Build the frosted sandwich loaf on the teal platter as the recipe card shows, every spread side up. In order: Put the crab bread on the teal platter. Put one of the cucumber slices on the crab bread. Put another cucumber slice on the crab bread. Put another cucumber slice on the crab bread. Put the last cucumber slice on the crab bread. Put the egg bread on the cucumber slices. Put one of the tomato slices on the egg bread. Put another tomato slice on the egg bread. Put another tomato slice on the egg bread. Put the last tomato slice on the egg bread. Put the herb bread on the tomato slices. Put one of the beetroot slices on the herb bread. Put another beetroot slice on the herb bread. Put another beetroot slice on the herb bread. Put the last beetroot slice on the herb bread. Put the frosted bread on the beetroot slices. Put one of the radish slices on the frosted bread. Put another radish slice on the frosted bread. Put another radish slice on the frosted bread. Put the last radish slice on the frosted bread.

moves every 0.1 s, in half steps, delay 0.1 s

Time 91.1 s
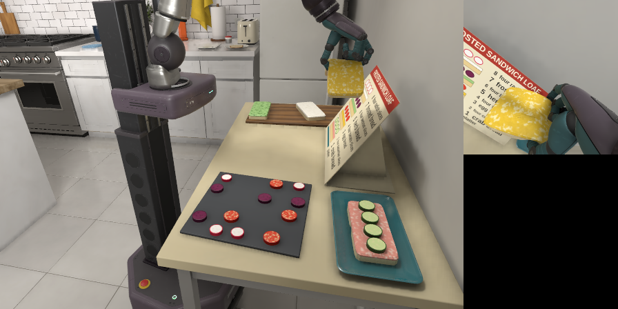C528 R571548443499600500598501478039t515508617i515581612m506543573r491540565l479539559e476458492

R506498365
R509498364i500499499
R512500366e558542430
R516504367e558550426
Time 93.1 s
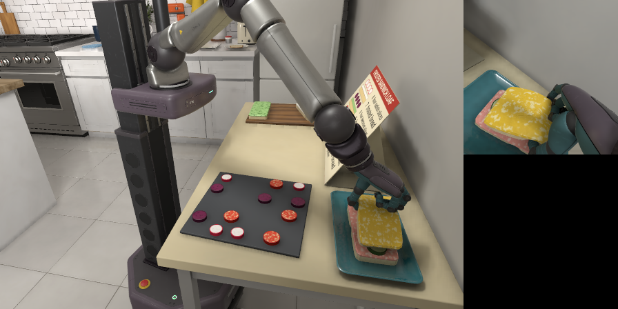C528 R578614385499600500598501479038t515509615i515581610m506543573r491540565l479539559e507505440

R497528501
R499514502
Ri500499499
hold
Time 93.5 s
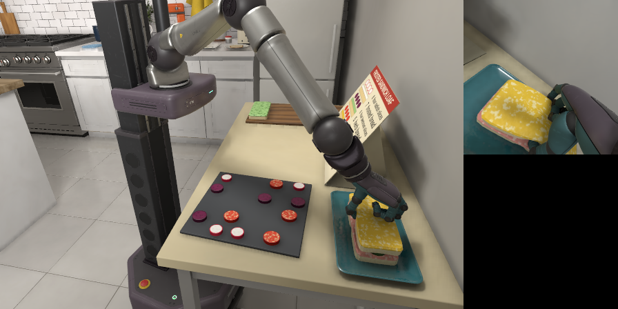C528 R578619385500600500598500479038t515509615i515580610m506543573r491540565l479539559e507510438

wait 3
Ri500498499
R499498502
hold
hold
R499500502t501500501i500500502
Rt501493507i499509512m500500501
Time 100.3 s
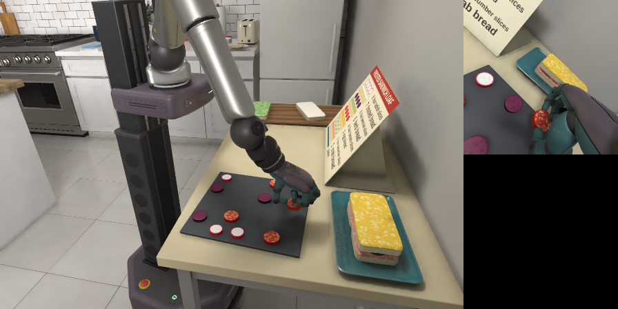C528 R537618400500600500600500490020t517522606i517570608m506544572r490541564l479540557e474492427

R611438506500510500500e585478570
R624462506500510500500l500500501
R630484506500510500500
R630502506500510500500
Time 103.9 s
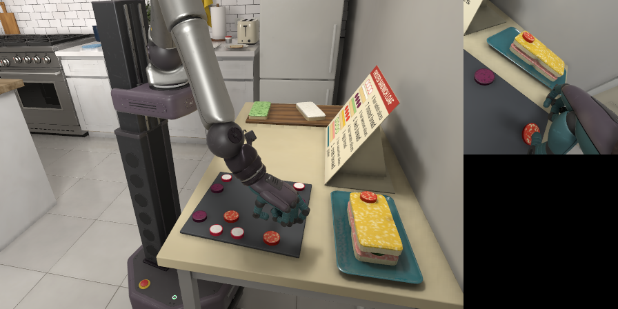C528 R523619382500600500597500475030t516515607i516578608m506544574r490541566l478539560e470492425

R484518496e495514490
Re501506496
hold
hold
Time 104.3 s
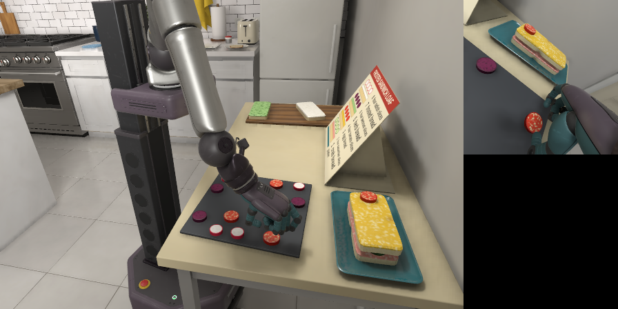C528 R520623381500600500597500475030t516515607i516578608m506544574r490541566l478539560e468495423

hold
R499520504
R499540504
R499546504
R498532499
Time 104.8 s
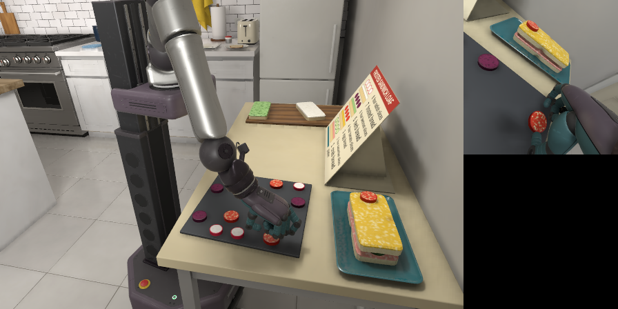C528 R520626381499600500597501475030t516515607i516578608m506544574r490541566l478539559e468498421

R497516501
hold
R499500502
hold
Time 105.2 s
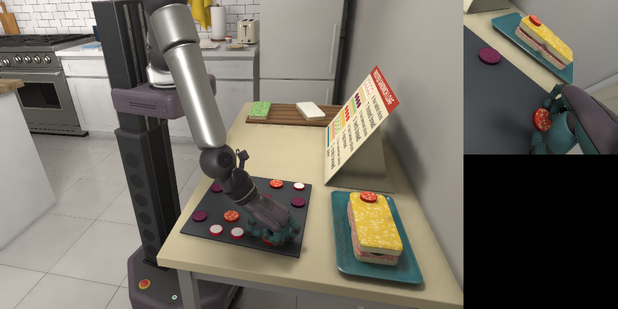C528 R520630381500600500597500475030t516516607i516578608m506544574r490541566l478539560e467501419

hold
Rt500504499i500495500
hold
Ri501495500
Ri500499500
Rt500502500i500499500m500500498r500500498l501500498
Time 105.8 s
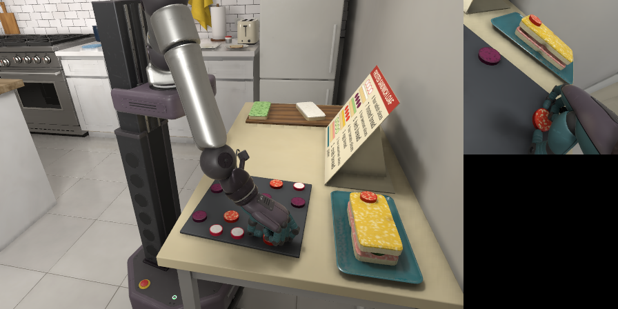C528 R520630381500600500597500475024t516519606i517573608m506544574r490541566l478539559e467501419

Rt501502500m500500497r500500497
Rm500500497l501500498
Ri500499500m500500497r500500498l500501498
Rt500502500i500498500
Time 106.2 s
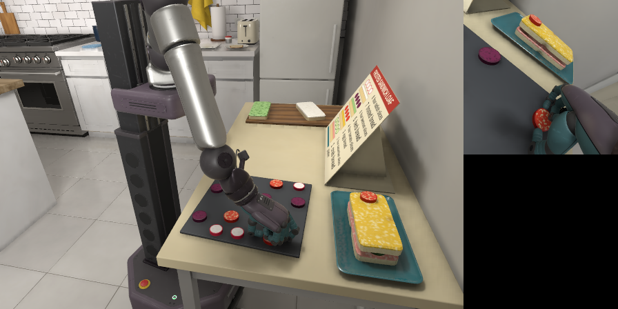C528 R520630381500600500597500475022t517521606i517573607m506544571r490541563l479539557e467501419

hold
Rr499500499
Rt500502499i500498499
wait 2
R501474503
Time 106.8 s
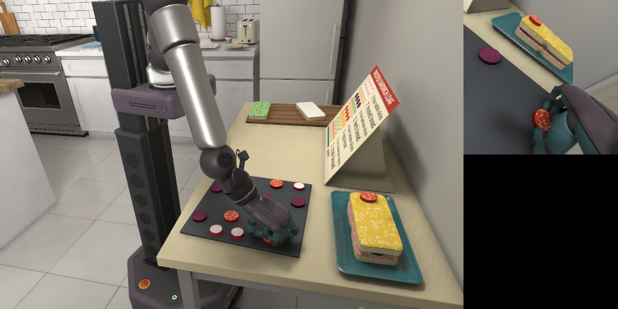C528 R520630381500600500597500475020t516522606i517571607m506544569r490541562l479540556e467501419

R509450504
R533424508e533446542
R561418514e553446552
R590420517500498500500e568456558
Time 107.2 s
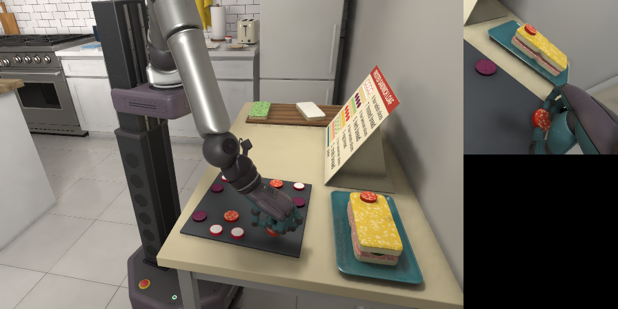C528 R523621381500600500597500475020t516522606i517571607m506544569r490540562l479540556e469496422

R608432519e573470555
R617446523500496500500e577486551
R623460525500496500500e579500545
R626476524498496499500e581516541
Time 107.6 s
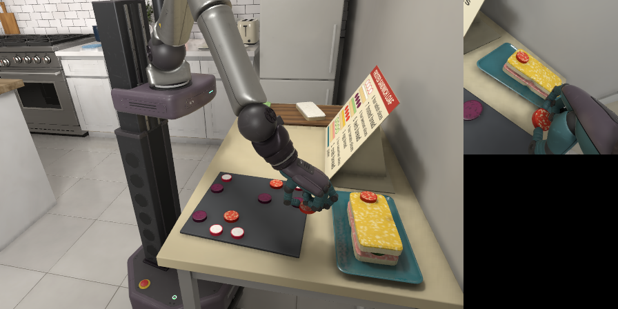C528 R540611384500600500597501476020t516522606i517571607m506544569r490541562l479540556e482490432

R628490525498496499500e582530537
R626502524e582542533
R620510522500498500500e579550530
R598526518500498500500e567556521
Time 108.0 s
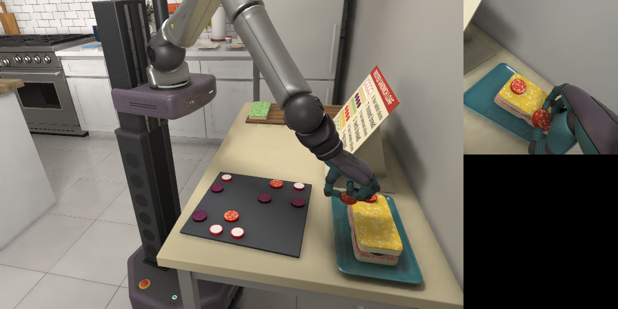C528 R566608389499600500598501479020t516522606i517571607m506544569r490541562l479540556e496494439

R573538515e552558509
R541544509e530548499
R516538504499500497500e514536490
R501524503e504520491
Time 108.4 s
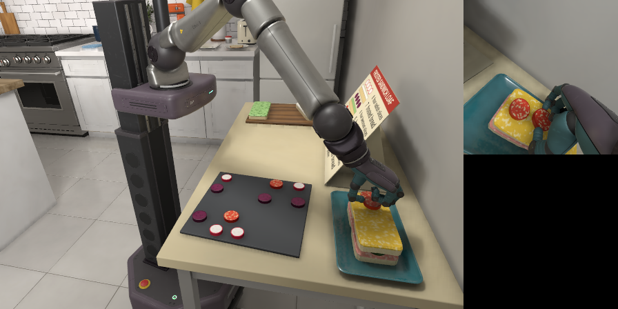C528 R578615391499600500598501479020t516522606i517571607m506544569r490541562l479540556e507503442

Re500510494
R497502501
hold
hold
Rt500501500i500499500
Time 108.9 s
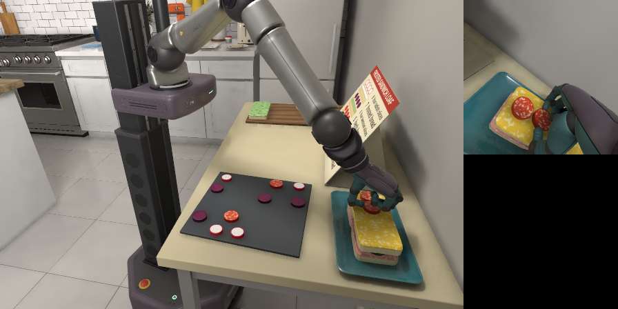C528 R579618391500600500598500479020t516522606i517571607m506544569r490541562l479540556e507506441

R498500499t500498501i500502501m500500502r500500502l500500501
Rt499494501i499506500m500500504l500500502
Rt499493501i499506500m500500504r500499503
Ri499505500m500500503r500500502l500500502
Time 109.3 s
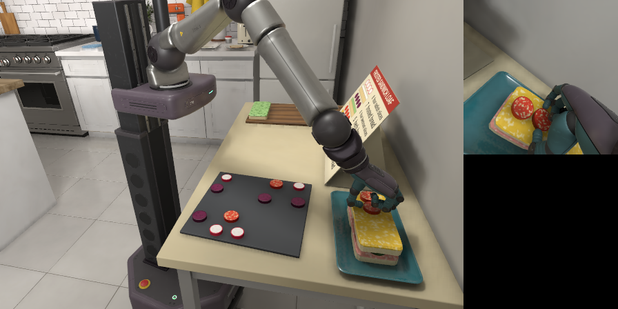C528 R579618391500600500598500479024t516520607i517574608m506543571r490540563l478540557e507506441

Rt500498500i500502500r500500502
hold
R499494504l501499501
R496474511500502500500
R493452523500506500500
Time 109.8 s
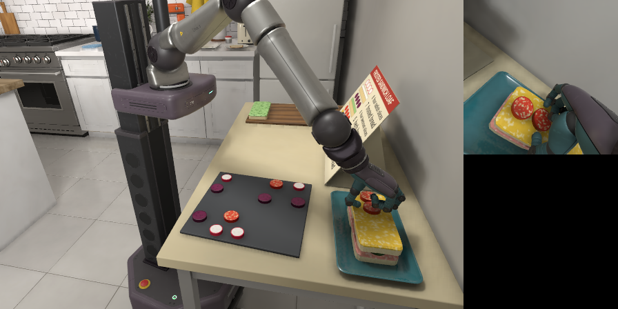C528 R579617391500600500598500479031t516515607i516578607m506543574r490540566l478539560e507506441

R486450548500518500500
R477464573500530500500
R469482582500540500500
R465492576500542500500
